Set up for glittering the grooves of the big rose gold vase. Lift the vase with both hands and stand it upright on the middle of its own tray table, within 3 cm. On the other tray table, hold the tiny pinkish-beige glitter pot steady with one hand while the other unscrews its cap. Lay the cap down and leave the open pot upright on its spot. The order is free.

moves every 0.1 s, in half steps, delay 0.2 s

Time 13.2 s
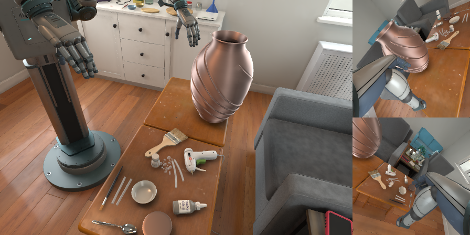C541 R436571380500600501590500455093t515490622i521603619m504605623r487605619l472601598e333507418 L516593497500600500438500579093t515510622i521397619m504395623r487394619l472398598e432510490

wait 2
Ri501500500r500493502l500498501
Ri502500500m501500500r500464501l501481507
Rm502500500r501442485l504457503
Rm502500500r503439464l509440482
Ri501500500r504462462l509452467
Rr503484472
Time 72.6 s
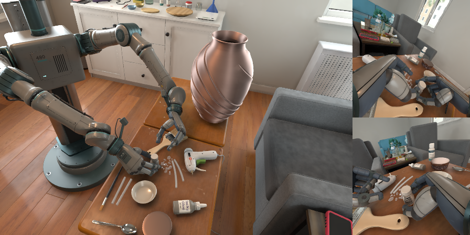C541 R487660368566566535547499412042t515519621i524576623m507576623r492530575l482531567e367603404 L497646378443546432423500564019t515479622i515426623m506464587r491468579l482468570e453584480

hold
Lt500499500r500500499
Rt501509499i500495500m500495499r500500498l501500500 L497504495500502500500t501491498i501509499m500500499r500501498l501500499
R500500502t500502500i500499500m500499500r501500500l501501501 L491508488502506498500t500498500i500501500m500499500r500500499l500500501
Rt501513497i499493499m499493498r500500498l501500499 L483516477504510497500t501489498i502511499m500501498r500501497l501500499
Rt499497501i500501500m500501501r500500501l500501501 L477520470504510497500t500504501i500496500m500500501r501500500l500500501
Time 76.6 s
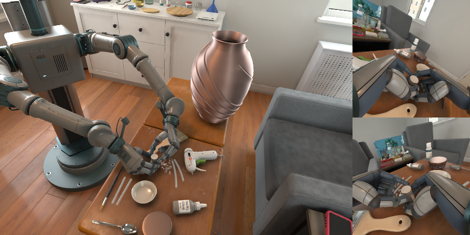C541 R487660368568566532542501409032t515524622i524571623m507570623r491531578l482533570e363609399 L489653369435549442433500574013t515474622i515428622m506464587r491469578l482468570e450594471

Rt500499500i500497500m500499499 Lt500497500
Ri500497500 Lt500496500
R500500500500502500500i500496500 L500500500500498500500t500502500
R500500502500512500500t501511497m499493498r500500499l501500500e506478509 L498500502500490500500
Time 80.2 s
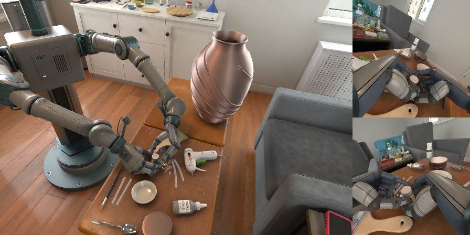C541 R488660369568565532542501409039t515521622i524575623m506575623r491531578l482532570e364609400 L490653369435548442434500575017t515478622i515427623m506464587r491468578l482468569e452596472

R500502502 Lt500495500i500503500
Lt500496500
Lt500496500
Lt500496500i500502500
Lt500496500
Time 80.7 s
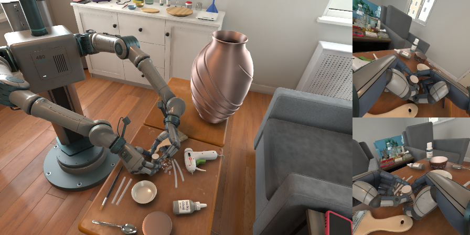C541 R488660369568565532542501409039t515521622i524575623m506575623r491531578l482532570e364609400 L490653369435548442433500575010t515473622i516430623m506464587r491468578l482468569e452595472

Lt500496500
Lt500492497i500506499
Lt503475489i504526493m500501497r501501496l501500498
Lt505462477i507542482m500502496l501501496
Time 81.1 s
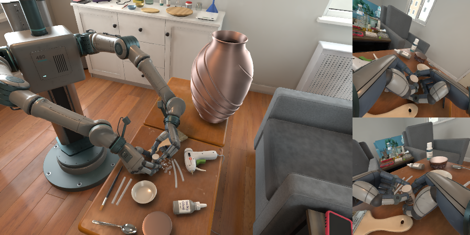C541 R488660369568566532542501409039t515521622i524575623m506575623r491531578l482532570e364609400 L490653369435548442433500575007t515469622i515430623m506464587r491468578l482468569e452595472

Lt506459474i508546477m500502496r500501496
Rt500505500i500495500m500495500 Lt507459474i508546476m500502496r500501496l501501496
Lm500502496r500501496l501500496
Ri500495500m500495500 Lm500501496r500501496l501500496
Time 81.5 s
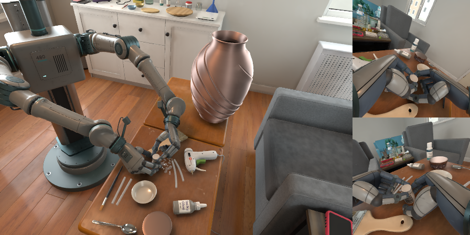C541 R488660369568566532542501409039t515521622i524575623m506575623r491531578l482532570e364609400 L490653369435548442433500575002t515466621i517432623m506465584r492469575l483469566e452595472

Rt500504500i500494500m500495500 Lt508459473m500501496r500501496l501500496
Rt500504500i500494500m500495500 Lm500501496r500501496l501500496
Rt500504500i499500500m500495500 Lm500501496r500501496l500500497
Rt501508498i499494499m500495499 Lm500501496r500501496l500500498
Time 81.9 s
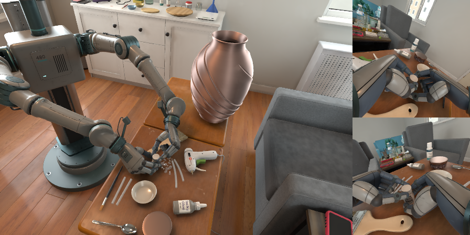C541 R488660369568566532542501409029t515526622i524569623m506569623r491531578l482532570e364609400 L490653369435548442433500575001t516466621i515433622m507467579r492470571l484469561e452595472

Rt503526489i498483496m499487494r501499496l501500498 Lm500501496r500500496
Rt506541478i497474492m499478489l501499496
Rt506544474i496472490m499476487r500499496l502499496 Lm500500497r500500497
Rt507544474i495471490m499475488r500499496l502499496
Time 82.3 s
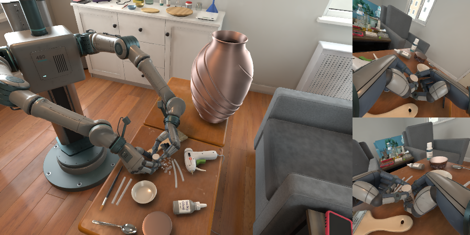C541 R488660369568566532542501409023t515529622i524567623m506566623r491531577l482532568e364609400 L490653369435548442433500575000t516466621i515433622m507468573r492471566l483469557e452595472

Rr500499496l501500496
Rt507544473m500476488r500499496l501499496
Rr500499496l501499496
Rt506545472r500499496l501500497
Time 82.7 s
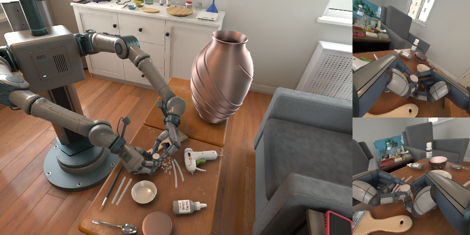C541 R488660369568566532542501409020t516529622i533564623m506564622r492529572l484531563e364609400 L490652370435548442433500575001t516466621i515433622m507468571r492472565l483469557e452595472

hold
Ri487472490r500499496l500501499
hold
R500500502498502498500t507544472i489470489r500500496l500501499 L498500498500498502500
R500500502498512500500 L498500500500490500500
